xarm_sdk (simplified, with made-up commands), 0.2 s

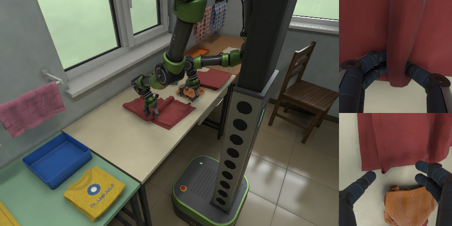R 296 -134 231, 29 3 -96, 95 10 29, 63, tips 0 -41 146, 12 40 147, -12 39 147. L 419 94 166, 1 0 -100, -100 0 -1, 5, tips 0 10 142, 12 -12 144, -12 -12 144. Base. Camera -260 833 979, 46 -63 -62, -82 -57 -3
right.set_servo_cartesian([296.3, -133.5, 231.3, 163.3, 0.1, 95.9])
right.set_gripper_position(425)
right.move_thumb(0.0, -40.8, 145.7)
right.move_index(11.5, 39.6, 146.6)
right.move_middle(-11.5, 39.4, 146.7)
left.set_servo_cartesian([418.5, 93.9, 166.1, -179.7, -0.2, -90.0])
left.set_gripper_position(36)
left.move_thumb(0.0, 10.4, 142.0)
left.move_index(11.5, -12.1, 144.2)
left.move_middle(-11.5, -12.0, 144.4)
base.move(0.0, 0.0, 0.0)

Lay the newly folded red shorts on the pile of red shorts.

right.set_servo_cartesian([316.2, -123.1, 239.9, 162.3, 0.2, 93.9])
right.set_gripper_position(482)
right.move_thumb(0.0, -45.7, 145.7)
right.move_index(11.5, 44.6, 146.6)
right.move_middle(-11.5, 45.4, 146.7)
left.set_servo_cartesian([417.2, 94.5, 163.8, -179.9, -0.2, -90.0])
left.set_gripper_position(2)
left.move_thumb(0.0, -7.8, 132.7)
left.move_index(11.5, 3.2, 138.1)
left.move_middle(-11.5, 3.3, 138.1)
base.move(-0.1, 0.1, 0.0)
